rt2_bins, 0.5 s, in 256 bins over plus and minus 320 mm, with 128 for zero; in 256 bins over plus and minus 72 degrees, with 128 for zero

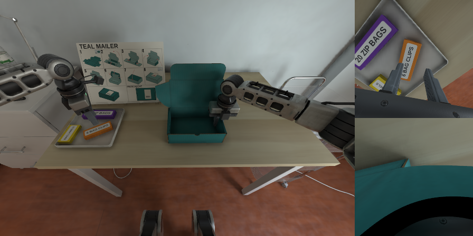R 495 -188 758, 1 0 -100, 1 -100 0, 9. L 458 336 839, -1 0 -100, -83 -55 1, 40. Base. Head 0 48. Camera 119 0 1215, 67 0 -74, 0 -100 0

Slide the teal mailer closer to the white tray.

0 128 128 129 128 128 128 241 129 135 126 128 127 125 162 128 128 128 128 128
